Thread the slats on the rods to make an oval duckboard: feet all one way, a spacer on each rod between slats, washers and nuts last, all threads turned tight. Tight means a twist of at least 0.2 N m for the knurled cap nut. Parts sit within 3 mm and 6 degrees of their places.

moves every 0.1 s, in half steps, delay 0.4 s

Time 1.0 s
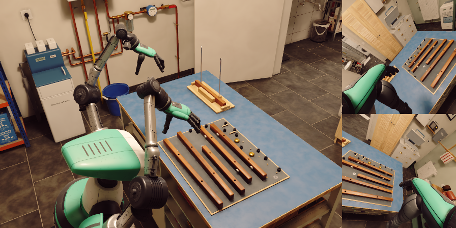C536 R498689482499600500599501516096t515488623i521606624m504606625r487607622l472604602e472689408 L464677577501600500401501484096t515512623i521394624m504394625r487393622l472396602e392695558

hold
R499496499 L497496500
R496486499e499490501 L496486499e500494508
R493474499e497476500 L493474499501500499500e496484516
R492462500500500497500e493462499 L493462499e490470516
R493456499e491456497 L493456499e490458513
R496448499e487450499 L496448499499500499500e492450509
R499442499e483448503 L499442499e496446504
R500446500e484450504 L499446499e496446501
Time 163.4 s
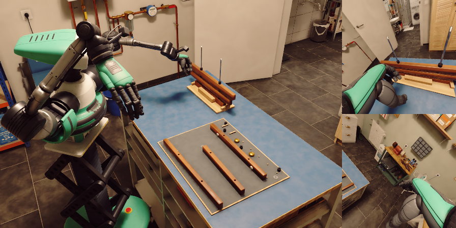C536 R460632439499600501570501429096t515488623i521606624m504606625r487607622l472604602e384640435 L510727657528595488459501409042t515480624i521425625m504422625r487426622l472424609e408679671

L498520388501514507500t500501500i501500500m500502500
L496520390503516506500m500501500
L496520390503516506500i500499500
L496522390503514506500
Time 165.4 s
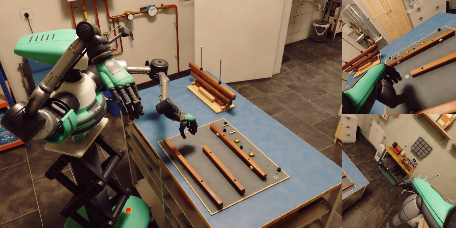C536 R460632439499600501570501429096t515488623i521606624m504606625r487607622l472604602e384640435 L508750541504600495419501441036t515479624i521428625m504427625r487427622l472425609e473700610

L498546442504512501500
L500534460501508501500
L500520477500506500500
L500508492
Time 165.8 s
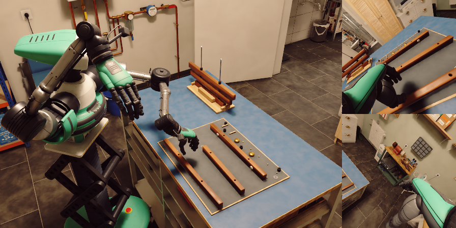C536 R459632439499600501570501429096t515488623i521606624m504606625r487607622l472604602e384640436 L508756520501600498413500450036t515479624i521428625m504427625r487427622l472425609e473702591

hold
L500500500
hold
hold
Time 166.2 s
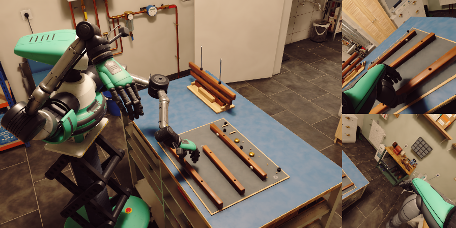C536 R459632439499600501570501429096t515488623i521606624m504606625r487607622l472604602e384640436 L507763513500600500411500455036t515479624i521428625m504427625r487427622l472425609e472704585

hold
L503504500500494500500
L503510500499488501500
L501522499500488503500
L500532497
L500532497500498500500
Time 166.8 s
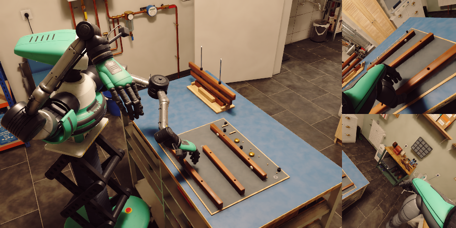C536 R459632439499600501570501429096t515488623i521606624m504606625r487607622l472604602e384640436 L508763513501600500411500454036t515479624i521428625m504427625r487427622l472425609e472705585

L500524500
L500512500
hold
hold
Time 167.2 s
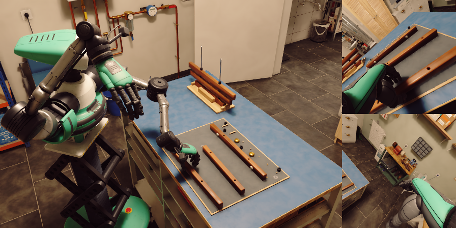C536 R459632439499600501570501429096t515488623i521606624m504606625r487607622l472604602e384640436 L508769513499600500414499449036t515479624i521428625m504427625r487427622l472425609e470707582

Lt500497500i500502500m500502500r500503500l500502500
Lt500495500i500504500m500505500r500505500l500504500
Lr500505500l500504500
Lt500496500i500504500m500505500r500505500l500505500
Lt500497500i500504500m500505500r500505500l500505500
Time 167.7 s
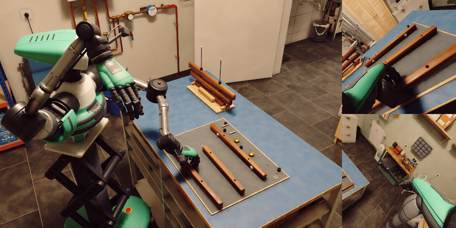C536 R459632439499600501570501429096t515488623i521606624m504606625r487607622l472604602e384640436 L508770513499600500414499449035t515478624i521428625m504428625r487428622l472425609e470708582

Lt500497500i500504500m500505500r500505500l500505500
Lt500496500i500504500m500505500r500505500l500506500
Lt500496500i500504500m500499500r500500499l500506500
Lt500501500i500504500r500499500l500506500
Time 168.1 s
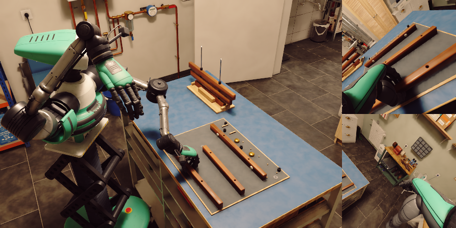C536 R459632439499600501570501429096t515488623i521606624m504606625r487607622l472604602e384640436 L508770513499600500414499449024t515473624i521433625m504434625r487435622l472431609e470708582

Lt500499500i501500500m500501500r500501500l500503500
Lt501492498i500503499m500504499r500501500
Lt501485496i500506498m500506499r500502499
Lt502482494i499508497m500505498r500503499
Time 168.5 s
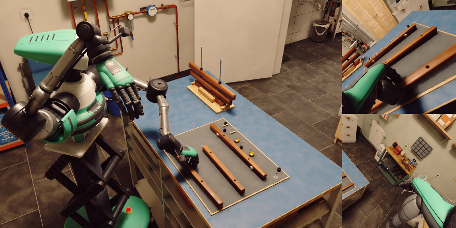C536 R459632439499600501570501429096t515488623i521606624m504606625r487607622l472604602e384640436 L508770513499600500414499449020t515471625i521437626m504435625r487436621l472439610e470708582

Lm500505498
Li499509498m500506498l501502499
Lt501484495
hold
L499496501l499500500
L500484503500498500500e504486501
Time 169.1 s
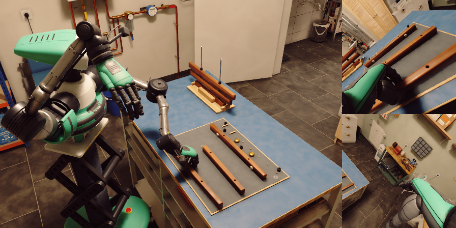C536 R459632439499600501570501429096t515488623i521606624m504606625r487607622l472604602e384640436 L508770513499600500414500449017t515470624i521438625m504437625r487437622l473441609e470708582

L501464507
L504436518
L507420532
L512416551500500497500
L516426566e516464566
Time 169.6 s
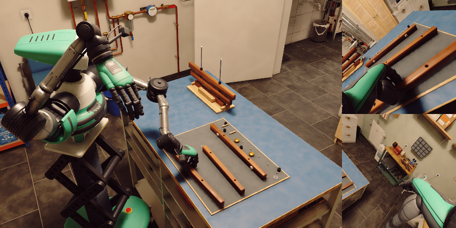C536 R460632439499600501570501429096t515488623i521606624m504606625r487607622l472604602e384640436 L508767513500600500414500449017t516470624i520437626m504438625r487438621l472441609e471706583

L519436583e511466581
L522442595501500501500e505470589
L525446600e496474595
L523450602e491476592
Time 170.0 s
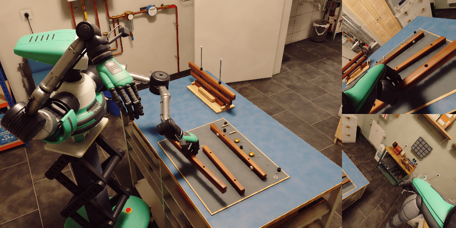C536 R460632439499600501570501429096t515488623i521606624m504606625r487607622l472604602e384640435 L510751522501600500414501449017t516470624i520437626m504438625r487438621l472441609e474700594

L525446600e484474591
L525448600e478474588
L525448600e472474585
L522448600501502501500e467476582
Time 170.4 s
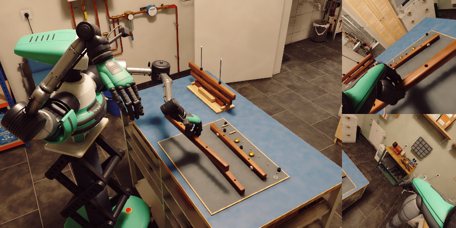C536 R460632439499600501570501429096t515488623i521606624m504606625r487607622l472604602e384640436 L515740542501600500414500449017t516470624i520437626m504438625r487438621l472441609e474694613

L523448599e464478574
L525448600t499484495i500510496l501501500e461478568
L525448600501500499500
L523448599
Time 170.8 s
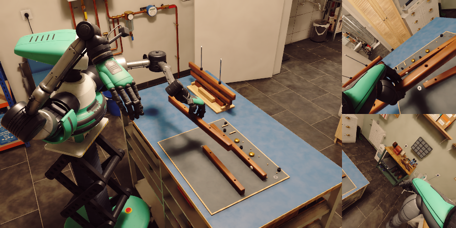C536 R460632439499600501570501429096t515488623i521606624m504606625r487607622l472604602e384640436 L520730563500600499414500449017t516470624i520437626m504438625r487438621l472441609e468689631

L525446600
L525448600
L525448600503500500500
L525446600
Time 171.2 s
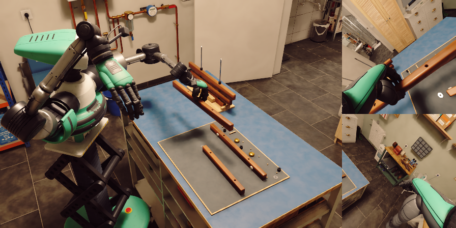C536 R460632439499600501570501429096t515488623i521606624m504606625r487607622l472604602e384640435 L525719584500600500413500450017t515470624i521438625m504438625r487438621l473442609e460685644

L523446599
L523448599
L525448600
L525446600
